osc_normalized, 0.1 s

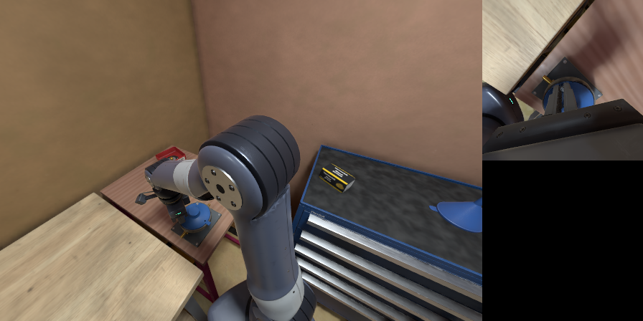R 406 188 71, 1 0 -100, 99 14 1, 8. Base. Camera 19 121 612, 71 -30 -64, -39 -92 0

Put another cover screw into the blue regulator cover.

[0.001, 0.000, -0.010, 0.000, 0.000, 0.000, 1.00, 0.000, 0.000, 0.000]
